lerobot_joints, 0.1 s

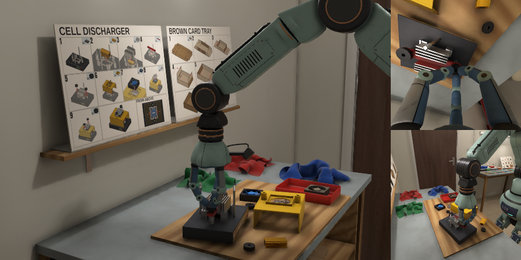R joints -10 32 89 -1 50 -83, 524 95 102, 0 1 -100, -5 100 1, 9, tips 0 -13 147, 10 7 146, -10 7 146. Torso joints 262. Base. Camera -24 1043 495, 52 -83 -20, -85 -53 -1
{"j1.pos": -9.7, "j2.pos": 32.3, "j3.pos": 89.0, "j4.pos": -1.1, "j5.pos": 50.3, "j6.pos": -82.8, "grip.pos": 6, "thumb_x.pos": 0.0, "thumb_y.pos": -13.4, "thumb_z.pos": 146.5, "index_x.pos": 10.5, "index_y.pos": 6.8, "index_z.pos": 146.4, "middle_x.pos": -9.6, "middle_y.pos": 6.9, "middle_z.pos": 146.3, "t1.pos": 262.4, "forward.pos": 0.0, "left.pos": 0.0, "turn_left.pos": 0.0}

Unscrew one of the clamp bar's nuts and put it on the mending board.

{"j1.pos": -9.6, "j2.pos": 33.0, "j3.pos": 89.0, "j4.pos": -1.3, "j5.pos": 50.0, "j6.pos": -112.1, "grip.pos": 10, "thumb_x.pos": 0.0, "thumb_y.pos": -13.6, "thumb_z.pos": 146.4, "index_x.pos": 13.8, "index_y.pos": 6.9, "index_z.pos": 148.5, "middle_x.pos": -12.7, "middle_y.pos": 11.1, "middle_z.pos": 148.4, "t1.pos": 262.1, "forward.pos": 0.0, "left.pos": 0.0, "turn_left.pos": 0.0}
